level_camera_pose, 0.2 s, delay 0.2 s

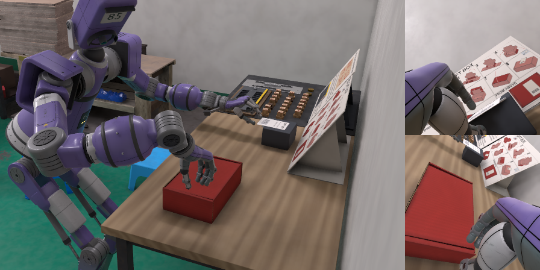R -1 621 1001, 0 100 0, 69 0 72, 26, tips 15 26 125, 21 67 125, 4 67 126, -13 68 122. L 242 683 1598, 74 58 -35, -52 82 25, 16, tips 15 -24 124, 15 -67 125, 7 -44 74, -10 -41 66. Base. Camera 764, 2 43 90, 100 -4 0
R500655500500600500569500572026t500500500i500500500m500500500r500500500 L561671650574558465448582525016t500500500i500500500m500500500r500500500 B500500500

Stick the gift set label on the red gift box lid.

L566671647574558465448582525008t500494500i500504500
